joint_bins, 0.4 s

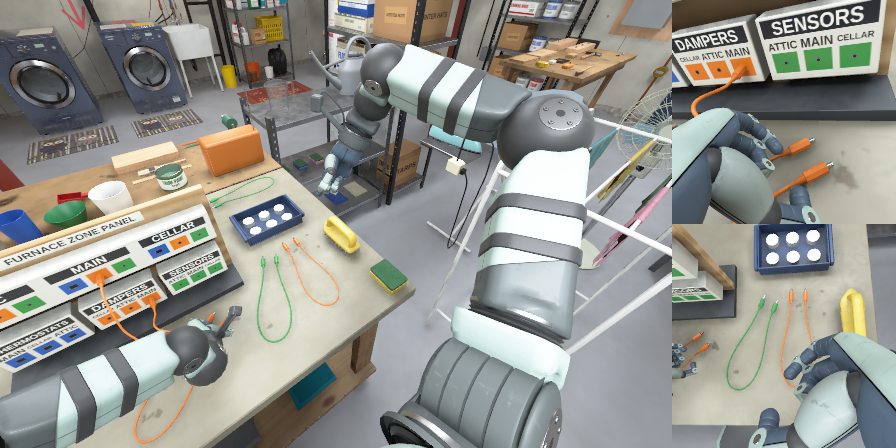R joints 155 54 33 84 71 -51 -6, 463 -336 346, -20 79 -58, 58 -38 -72, 20, tips 13 17 91, 14 62 92, 5 37 62, -8 34 55. L joints 91 -1 60 88 52 47 38, 542 -72 50, 28 -49 -82, -87 -49 0, 22, tips 13 -15 91, 14 -63 91, 5 -37 63, -8 -34 56. Torso joints 827. Base. Head -43 43. Camera 116 -60 686, 53 -50 -69, -68 -73 0

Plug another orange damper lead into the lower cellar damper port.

128 128 128 128 128 128 128 64 128 128 128 128 128 128 128 128 128 128 128 128 118 118 121 107 117 122 118 69 128 128 128 128 128 128 128 128 128 128 128 128 128 128 128 128 128 128
